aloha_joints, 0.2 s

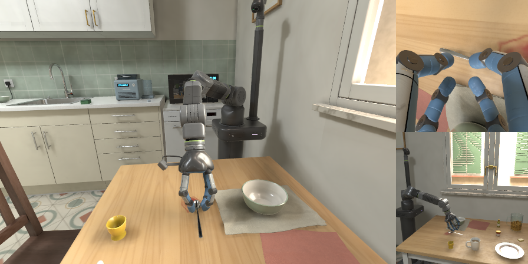R joints 51 71 57 57 127 -51 39, 701 -287 50, 42 0 -91, -64 71 -30, 34, tips 0 -25 147, 25 0 147, 0 25 146, -25 0 147. Camera 1134 -324 401, -95 9 -30, 10 99 -2
[0.898, 1.244, 1.002, 0.991, 2.218, -0.882, 0.681, 0.22, 0.000, -0.025, 0.147, 0.025, 0.000, 0.147, 0.000, 0.025, 0.146, -0.025, 0.000, 0.147]

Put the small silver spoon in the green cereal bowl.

[0.902, 1.252, 0.995, 1.004, 2.212, -0.864, 0.687, 0.23, 0.000, -0.025, 0.147, 0.025, 0.000, 0.146, 0.000, 0.024, 0.147, -0.025, 0.000, 0.147]
